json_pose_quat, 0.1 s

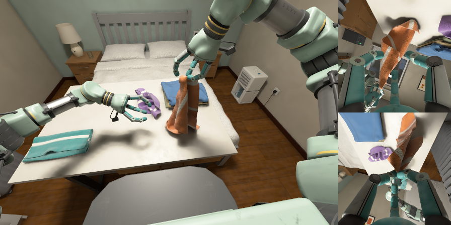R 494 -136 1189, 25 26 -93, -87 48 -10, 20, tips 0 -1 145, 7 10 141, -36 20 146. L 507 42 1001, -17 -88 -44, 65 23 -72, 56, tips 0 36 147, 31 -18 147, -32 -18 147. Base. Head -8 48. Camera 105 -11 1433, 66 -9 -75, -14 -99 0
{"right": {"position": [0.494, -0.136, 1.189], "rotation": [0.177, -0.506, 0.843, 0.049], "gripper": 0.020, "thumb": [0.000, -0.001, 0.145], "index": [0.007, 0.010, 0.141], "middle": [-0.036, 0.020, 0.146]}, "left": {"position": [0.507, 0.042, 1.001], "rotation": [0.119, 0.343, 0.775, -0.517], "gripper": 0.056, "thumb": [0.000, 0.036, 0.147], "index": [0.031, -0.018, 0.147], "middle": [-0.032, -0.018, 0.147]}, "base": [0.000, 0.000, 0.000], "head": [-0.141, 0.836]}

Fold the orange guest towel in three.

{"right": {"position": [0.494, -0.136, 1.190], "gripper": 0.037, "thumb": [0.000, 0.023, 0.126], "index": [-0.014, -0.008, 0.124]}, "left": {"position": [0.517, 0.033, 1.004], "rotation": [0.143, 0.417, 0.738, -0.511], "thumb": [0.000, 0.037, 0.147]}, "head": [-0.142, 0.836]}
